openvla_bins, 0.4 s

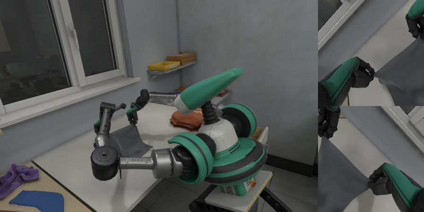R -162 116 1258, 10 93 34, -86 -9 50, 0, tips 15 48 121, 19 56 126, 4 51 124, -12 48 122, -28 50 109. L -294 169 1104, 10 94 33, 68 18 -71, 0, tips 16 -52 121, 24 -56 126, 4 -48 123, -13 -48 122, -28 -50 110. Base. Camera 1442, -9 -93 -35

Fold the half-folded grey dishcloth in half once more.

125 133 133 128 128 128 0 128 128 128 128 128 128 128 128 128 128 128 128 128 128 128 125 133 133 128 128 128 0 128 128 128 128 128 128 128 128 128 128 128 128 128 128 128 128 128 128
